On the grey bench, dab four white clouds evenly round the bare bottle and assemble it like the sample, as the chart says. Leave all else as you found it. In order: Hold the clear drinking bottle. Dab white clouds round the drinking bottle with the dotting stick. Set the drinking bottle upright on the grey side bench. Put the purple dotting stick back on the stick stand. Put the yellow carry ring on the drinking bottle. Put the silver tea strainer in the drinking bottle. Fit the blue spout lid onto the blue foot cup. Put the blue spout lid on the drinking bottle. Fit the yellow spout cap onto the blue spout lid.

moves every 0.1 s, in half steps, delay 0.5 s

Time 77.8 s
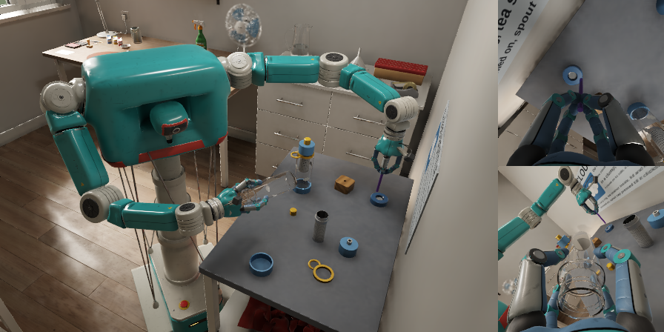C535 R507661451585500553501600499050t500468623i532500622m500532622r468500622e396671449 L611666486500600500452500412001t500506622i507500622m500492622r493500622e571606546

R499496501490500493500i458496474m505461478r538496479 L499498501i470497474r530497473
R499496501491500494500i458496474m505461478r538496479 L499488501i470497474r530497474
R500496503493500493500i458496474m505461478r538496479 L497474500i470497474r530497474
R499496501493500493500i458496474m505461478r538496479 L493456496i470497474r530497474
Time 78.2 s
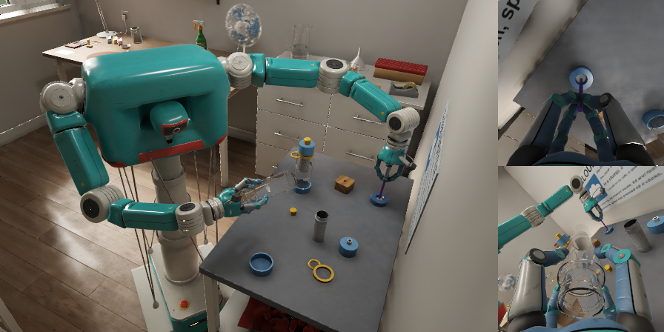C535 R508661451585500553504600493050t500468623i532500622m500532622r468500622e396671449 L614676488500600500452500412001t500506622i507500622m500492622r493500622e571610545

R499496501491500494500i458496474m505461478r538496479 L481444490i470497474r530497474
R499498501491500494500i458496474m505461478r538496479 L463440478i470497474r530497474
R499498501490500493500i458496474m505461478r538496479 L443442464i470497474r530497474e499470499
R499496501491500494500i458496474m505461478r538496479 L430442454i470497474r530497474e498470490
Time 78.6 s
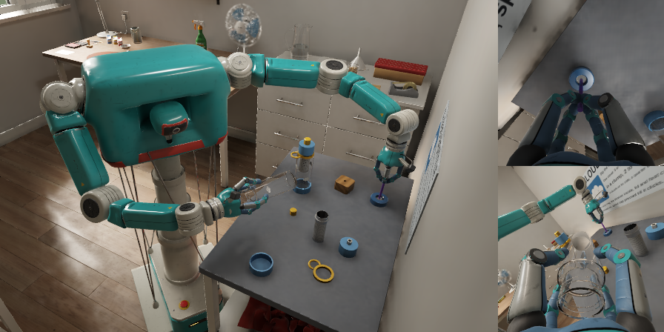C535 R508661451585500553509599486050t500468623i532500622m500532622r468500622e396671450 L614675488500600500452500412001t500506622i507500622m500492622r493500622e571609545

R499496501491500494500i458496474m505461478r538496479 L421444449i470497474r530497474
R499496501490500493500i458496474m505461478r538496479 L417448447i470497474r530497474
R499496501491500494500i458496474m505461478r538496479 L417450447i470497474r530497474
R499496501491500494500i458496474m505461478r538496479 L414450453i470497474r530497474
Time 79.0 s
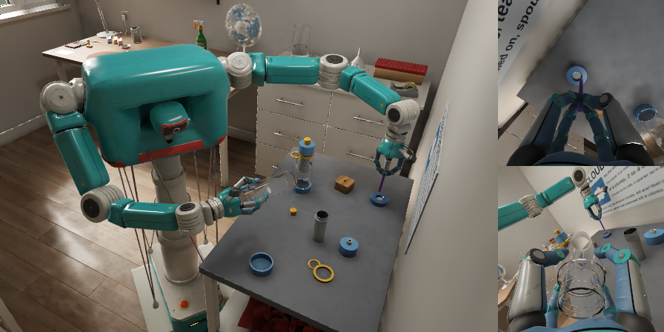C535 R508661452585500553513597479050t500468623i532500622m500532622r468500622e396671450 L608664484500600500452500412001t500506622i507500622m500492622r493500622e571604546

R499496501491500494500i458496474m505461478r538496479 L410450458i470497474r530497474
R499496501490500493500i458496474m505461478r538496479 L406452465i470497474r530497474
R499496501490500493500i457496474m505461478r538496479 L403456473i470497474r530497474
R500498503493500493500i457496474m505461478r538496479 L399456483i470497474r530497474
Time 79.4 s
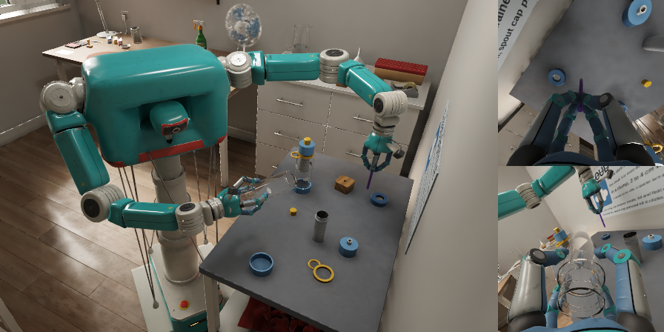C535 R507661451585500553517595472050t500468623i532500622m500532622r468500622e396671450 L592653473500600500452500412001t500506622i507500622m500492622r493500622e570599541

R500496503493500493500i458496474m505461478r538496479 L399458489i470497474r530497474
R499496501491500494500i458496474m505461478r538496479 L398460493i470497474r530497474
R500496500491500494500i458496474m505461478r538496479 L398460496i470497474r530497474
R500496500490500493500i457496473m505461478r538496478 L397460497i470497474r530497474
